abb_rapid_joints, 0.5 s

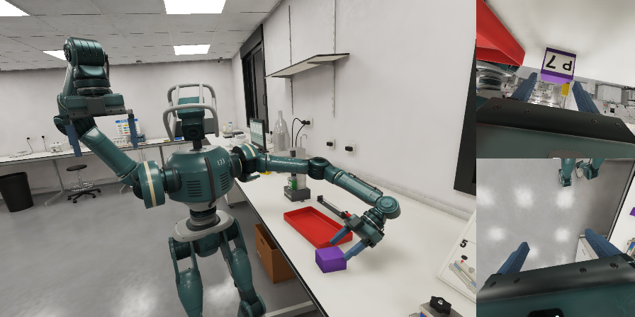R joints -1 146 33 80 -32 115 -158, 320 -302 1392, 0 0 -100, 0 100 0, 110. L joints 82 50 -98 53 144 -95 -112, 494 307 963, -28 -75 -60, 94 -35 0, 70. Torso joints 420. Base. Camera 935 -253 1463, -87 42 -24, 45 89 -9
T_ROB_R: MoveAbsJ [-1.2,146.0,32.9,80.0,-32.1,115.2,-157.6], vmax, fine, tool0;
T_ROB_R: g_MoveTo 110.0;
T_ROB_L: MoveAbsJ [81.8,50.3,-97.7,52.9,143.9,-95.1,-112.0], vmax, fine, tool0;
T_ROB_L: g_MoveTo 70.2;
Set_torso [419.6];
Set_base [0.0,0.0,0.0];

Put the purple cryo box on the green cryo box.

T_ROB_L: MoveAbsJ [77.4,48.3,-96.8,49.3,143.1,-93.9,-115.6], vmax, fine, tool0;
Set_base [-0.1,0.0,0.0];
